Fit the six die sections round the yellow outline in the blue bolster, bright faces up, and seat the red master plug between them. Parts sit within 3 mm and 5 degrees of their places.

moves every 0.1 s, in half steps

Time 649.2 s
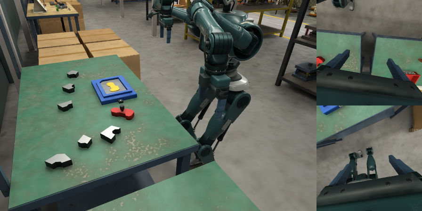C532 R510598579500600500469500595110e502561652 L543606404500600500531500405110e539540479

hold
B502499504
B508495515
B516491530
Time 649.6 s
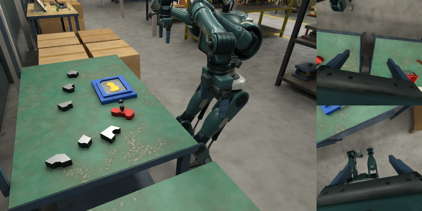C532 R508597577500600500466500594110e499561651 L545606403500600500533500406110e539540478

B525487545
B532484557
B536482566
B539481571
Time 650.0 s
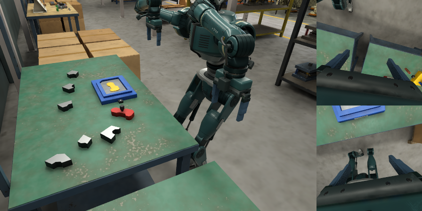C532 R491598563500600500451500587110e472561636 L558606399500600500549500413110e539540472

B541480573
B540480572
B537481568
B533484560
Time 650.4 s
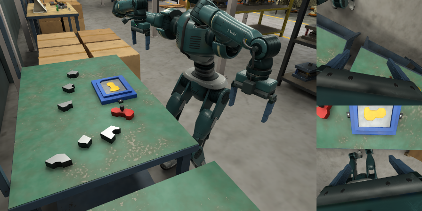C532 R475598543500600500434500575110e441561610 L574606397500600501566500425110e541540464

B527487549
B519490535
B511494521
hold
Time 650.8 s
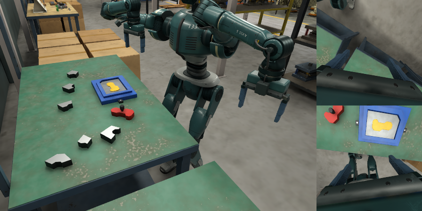C532 R469598533500600500427500568110e427561594 L582606397500600501573500431110e543540460

hold
hold
hold
hold
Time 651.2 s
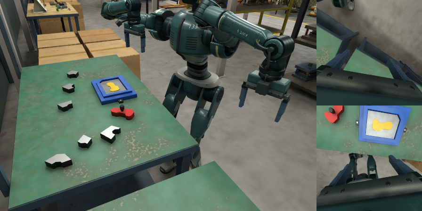C532 R469598534500600500427500569110e427561594 L582606397500600501573500431110e543540460

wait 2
E495502
E475510
E448521
E429529
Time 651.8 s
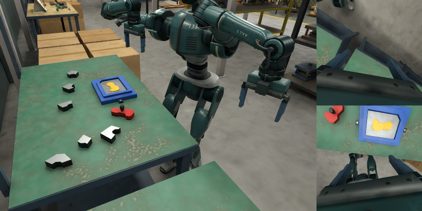C532 R469598534500600500427500569110e427561594 L582606397500600501573500431110e543540460

E431529
E453520
hold
hold
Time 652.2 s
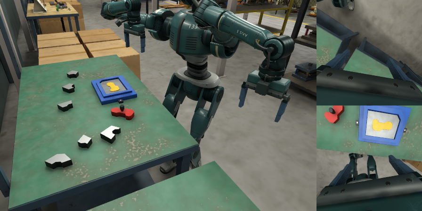C532 R469598534500600500427500569110e427561594 L582606397500600501573500431110e543540460

hold
hold
hold
hold
R487506506500504500475
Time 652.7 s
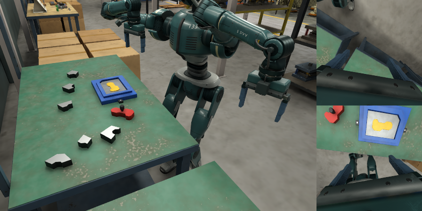C532 R469598534500600500427500569110e427561594 L582606397500600501573500431110e543540460

R469514514500510500500
R443524525500518500500
R422532534500522500500
R404542542500528500500
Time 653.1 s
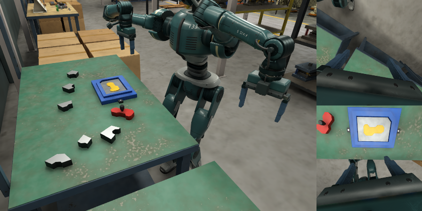C532 R456603539501600499437501578085e427566605 L582606397500600501573500431110e543540460

R394546547502532501500
R387548548502536501500
R387548548501536503500
R386548550499534502500
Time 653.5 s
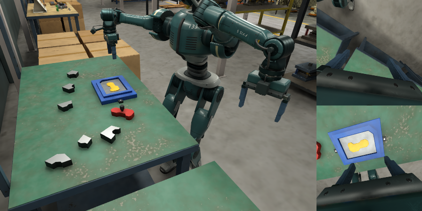C532 R432614549501600500460500591085e431574622 L582606397500600501573500431110e543540460

R386548550499534502500
R385548548501536503500
R385550548501536503500e512504518
R385548548499534502500
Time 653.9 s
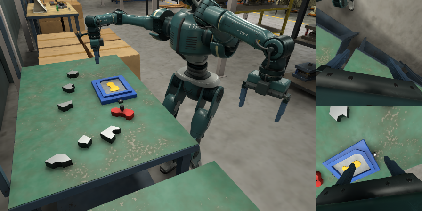C532 R407624559501600500484500599085e434577629 L582606397500600501573500431110e543540460

R384548550499534502500
R385550548502536501500
R384548545501536503500
R384548545499534502500
